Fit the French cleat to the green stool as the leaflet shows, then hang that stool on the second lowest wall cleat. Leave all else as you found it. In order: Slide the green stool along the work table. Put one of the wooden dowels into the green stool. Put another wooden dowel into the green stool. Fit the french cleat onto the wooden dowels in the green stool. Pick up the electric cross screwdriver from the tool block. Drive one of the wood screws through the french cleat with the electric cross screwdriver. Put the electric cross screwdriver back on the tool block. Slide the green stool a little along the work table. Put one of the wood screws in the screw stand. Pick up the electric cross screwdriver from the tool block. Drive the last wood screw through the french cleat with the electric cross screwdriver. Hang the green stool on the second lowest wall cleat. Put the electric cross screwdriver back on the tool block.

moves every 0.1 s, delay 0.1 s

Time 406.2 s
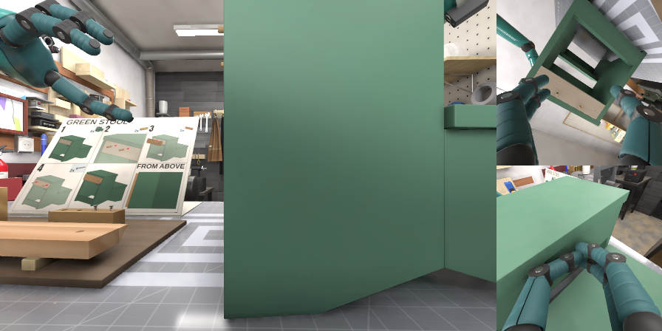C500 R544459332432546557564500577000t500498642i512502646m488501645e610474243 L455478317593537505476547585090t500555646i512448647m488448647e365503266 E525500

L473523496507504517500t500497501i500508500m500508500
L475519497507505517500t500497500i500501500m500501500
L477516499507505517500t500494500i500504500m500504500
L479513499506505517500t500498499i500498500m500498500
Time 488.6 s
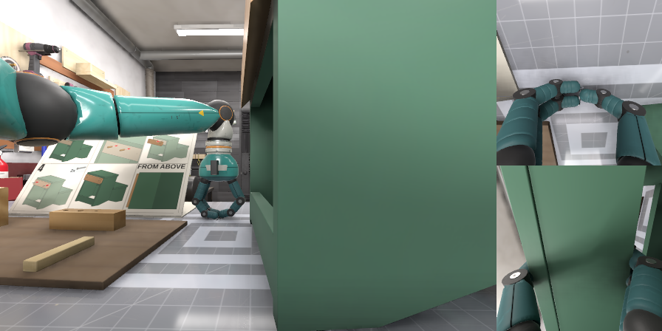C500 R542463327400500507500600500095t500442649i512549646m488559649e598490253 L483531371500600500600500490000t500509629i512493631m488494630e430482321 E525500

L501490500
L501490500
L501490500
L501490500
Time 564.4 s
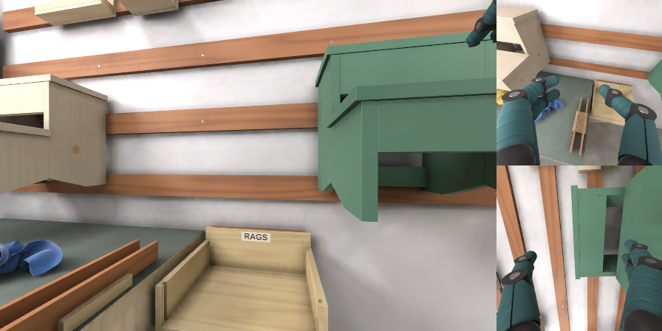C500 R575441311535501594502600499126t500425645i512574646m488574646e620442220 L428439315500542591600500500059t500538645i512463647m488463646e367446233 E520500

R496495475
R499498493499501500500
hold
hold
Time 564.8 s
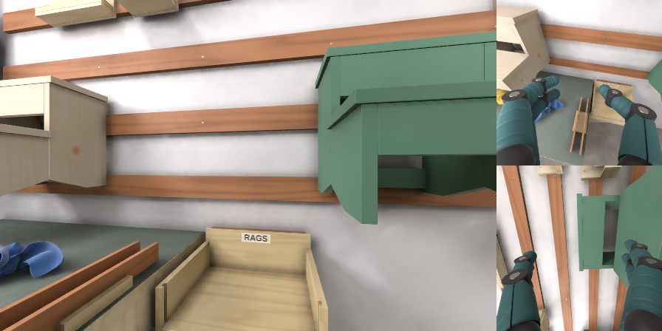C500 R573439299535501594502600498126t500425645i512574646m488574646e620439214 L428439315500542591600500500059t500538645i512463647m488463646e367446233 E520500

hold
hold
hold
hold
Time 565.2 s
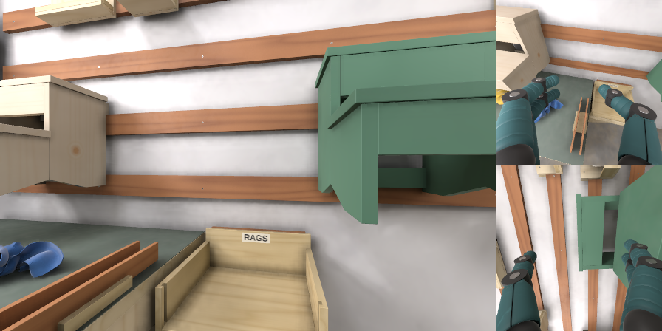C500 R572439299535501594502600498126t500425645i512574646m488574646e620439214 L428439315500542591600500500059t500538645i512463647m488463646e367446233 E520500

hold
hold
hold
hold
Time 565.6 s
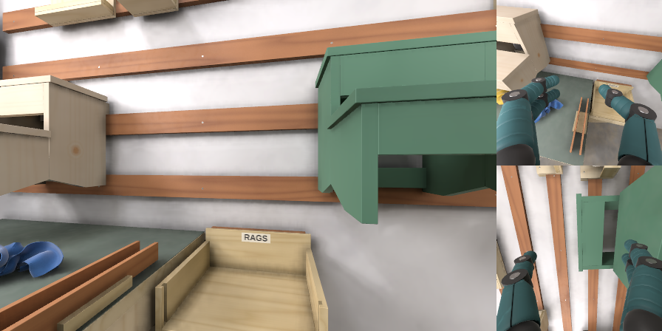C500 R572439299535501594502600498126t500425645i512574646m488574646e620439214 L428439315500542591600500500059t500538645i512463647m488463646e367446233 E520500

hold
hold
hold
hold
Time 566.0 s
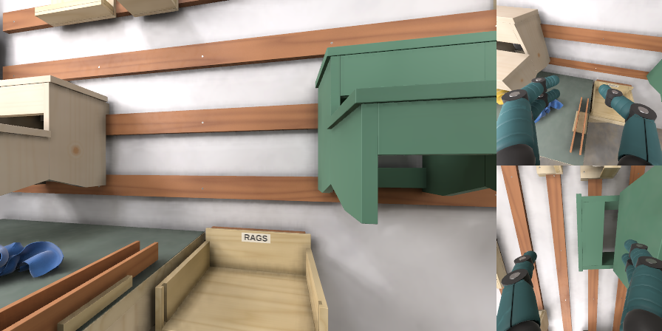C500 R572439299535501594502600498126t500425645i512574646m488574646e620439214 L428439315500542591600500500059t500538645i512463647m488463646e367446233 E520500

done
